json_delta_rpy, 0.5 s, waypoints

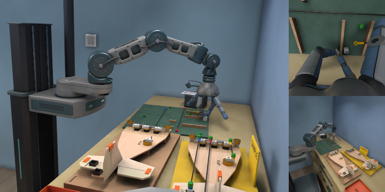R 667 256 847, 0 0 -100, 57 82 0, 13, tips 0 -16 157, 124 0 138, 0 16 158, -124 0 138. Base. Camera 848 -1126 1254, -34 91 -24, 93 35 4

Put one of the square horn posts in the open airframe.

{"arm": {"position": {"x": 0.0, "y": -0.4, "z": 0.4}, "grip": 0.00, "thumb": {"thumb_x": 0.0, "thumb_y": 6.7, "thumb_z": 0.1}, "index": {"index_x": -0.4, "index_y": 0.0, "index_z": -0.1}, "middle": {"middle_x": 0.0, "middle_y": -8.2, "middle_z": -0.4}, "ring": {"ring_x": -0.1, "ring_y": 0.0, "ring_z": 0.3}}, "base": {"forward": 0.1, "left": 0.0, "turn_left": 0.0}}
